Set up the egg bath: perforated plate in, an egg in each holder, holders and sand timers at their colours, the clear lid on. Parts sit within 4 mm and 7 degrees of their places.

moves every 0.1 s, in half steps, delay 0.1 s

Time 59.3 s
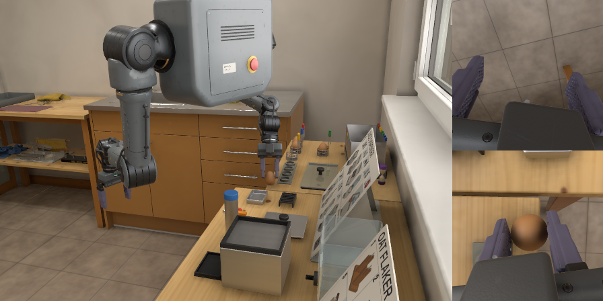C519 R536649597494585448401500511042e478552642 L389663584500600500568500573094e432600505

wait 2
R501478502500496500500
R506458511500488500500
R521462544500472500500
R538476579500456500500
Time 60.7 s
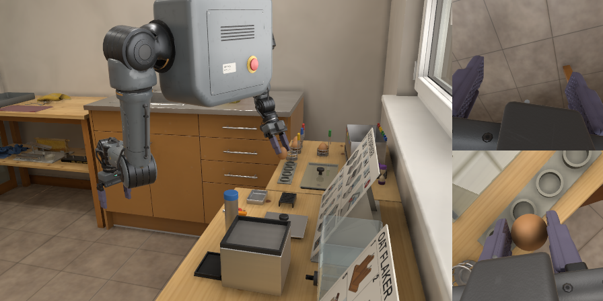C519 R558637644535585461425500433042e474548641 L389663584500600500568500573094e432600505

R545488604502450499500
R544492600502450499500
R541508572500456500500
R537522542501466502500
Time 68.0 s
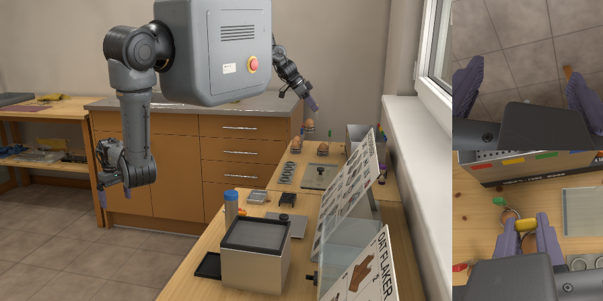C519 R601597667558580489480500402021e491545653 L389663584500600500568500573094e433600505

R607484488
R607490488500502500500
R605494489
R605492489502502499500
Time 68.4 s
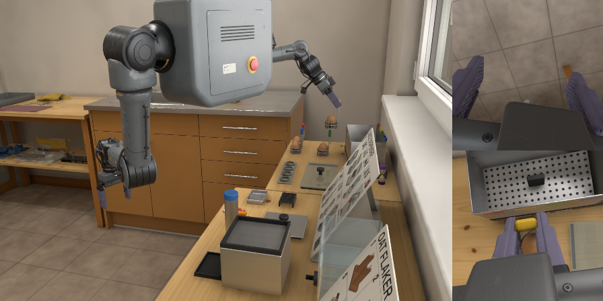C519 R625594665558580487479500402021e513543660 L389663584500600500568500573094e433600505

R605496489
R603504489
R587534488500502500500
R571562488
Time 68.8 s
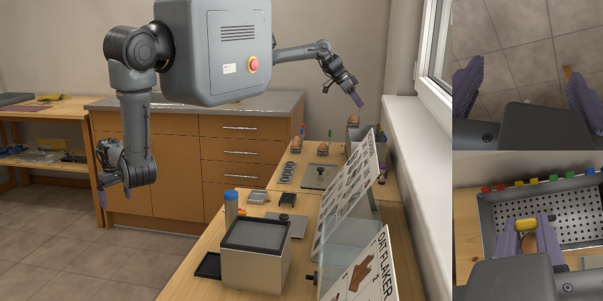C519 R648597662558580487477500403021e534542661 L389663584500600500568500573094e433600505

R562558485
R559536485
R554516488
R544506491
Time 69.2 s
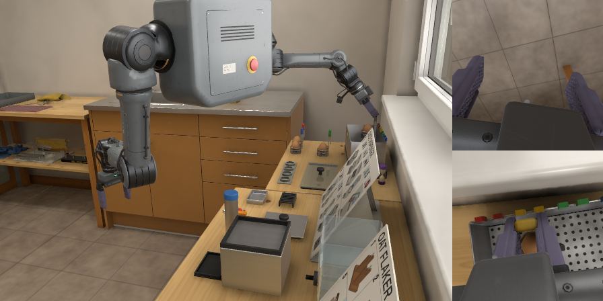C519 R661606659558580487477501403021e548543658 L389663584500600500568500573094e433600505

R522502496500502500500
hold
hold
hold
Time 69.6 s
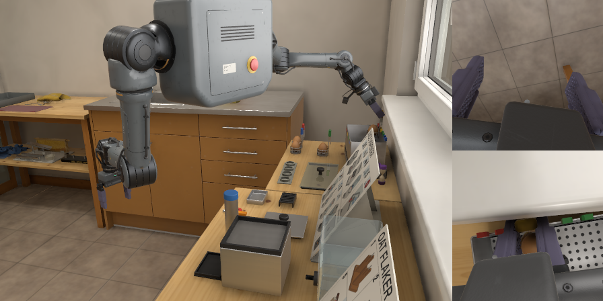C519 R664606658558580486476501403021e551542657 L389663584500600500568500573094e432600505

R500508497
R502518496
R503524498
R502524499
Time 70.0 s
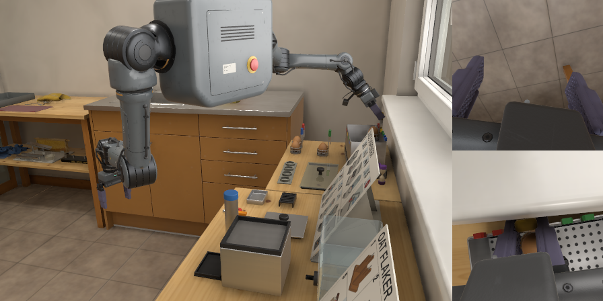C519 R664610658558580486476500403021e551543656 L389663584500600500568500573094e432600505

R500524500502498499500
R498524501
R496524501499500498500
R496520501499500496500
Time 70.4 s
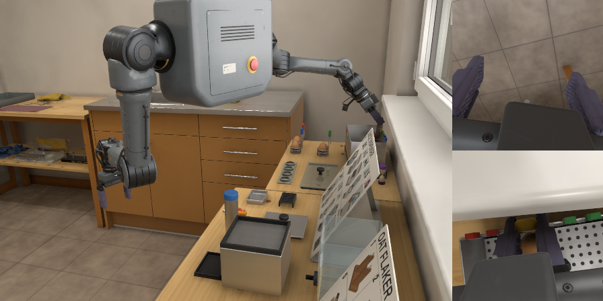C519 R664615658559580487477501403021e551546656 L389663584500600500568500573094e432600505

R497512500
hold
hold
R500500500498500501517
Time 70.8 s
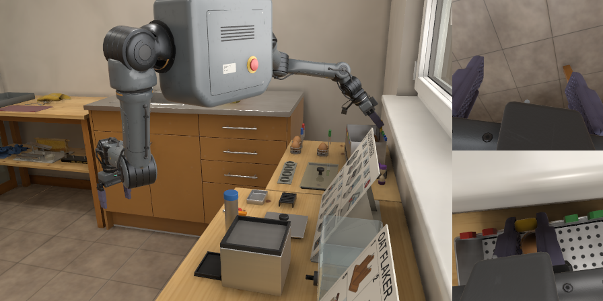C519 R664617658560579487477501403021e550547656 L389663584500600500568500573094e432600505

hold
hold
hold
hold
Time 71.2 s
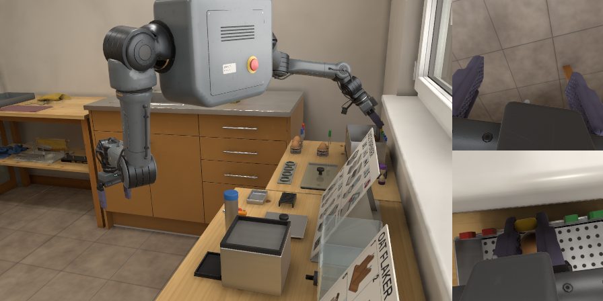C519 R664617658560579486477501403032e550547655 L389663584500600500568500573094e432600505

hold
hold
hold
R487482503
R471464508
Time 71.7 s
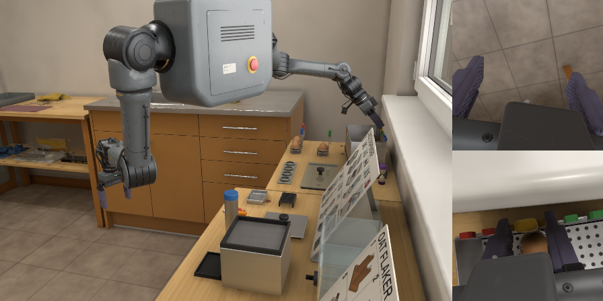C519 R663615658560579486477501403038e549546656 L389663584500600500568500573094e432600505

R449460519500502497500
R431466525499504496503
R416490532498504494500
R413514537498504494500e414504506
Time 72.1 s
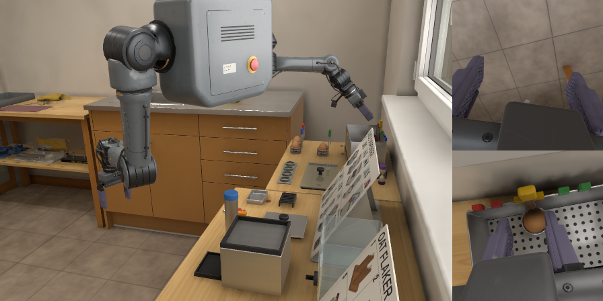C519 R649609663562577485475501403038e533547659 L389663584500600500568500573094e432600505

R411528541496504495500
R411528541496506495504
R412528540498504494500
R412528540499504496500
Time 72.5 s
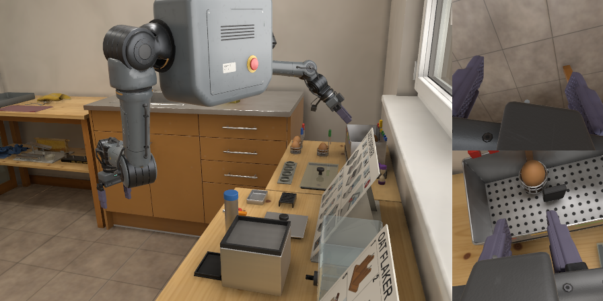C519 R629615672565574481472501404042e515548659 L389663584500600500568500573094e432600505

R412528540499504496500
R415526541498504494500
R429522532
R449516522499502498503
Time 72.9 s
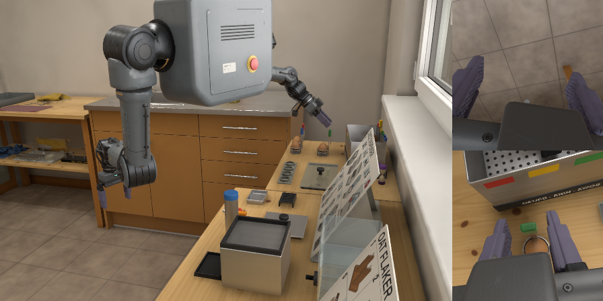C519 R610620681567572479469501405042e503548656 L388663584500600500568500573094e432600505

R476508511
hold
R500500500
hold
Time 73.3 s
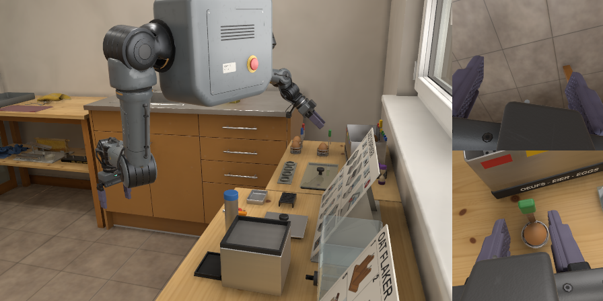C519 R607621682567571478469500405045e502548656 L389663584500600500568500573094e432600505

hold
hold
hold
R513514497
R525528493
